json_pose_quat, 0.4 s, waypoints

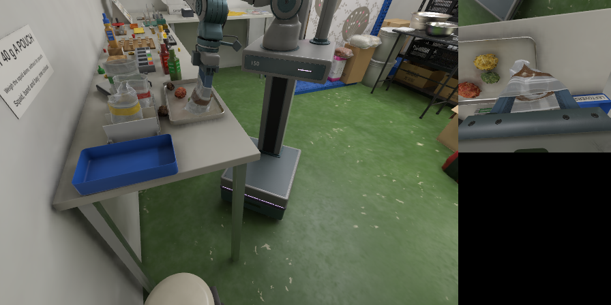R 462 -148 937, 13 -12 -98, 73 68 1, 66. Base. Camera 1029 191 1236, -69 -30 -66, -40 92 0
{"arm": {"position": [0.462, -0.148, 0.937], "rotation": [0.085, 0.399, 0.912, -0.030], "gripper": 0.066}, "base": [0.000, 0.000, 0.000]}

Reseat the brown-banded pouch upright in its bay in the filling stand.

{"arm": {"gripper": 0.069}}
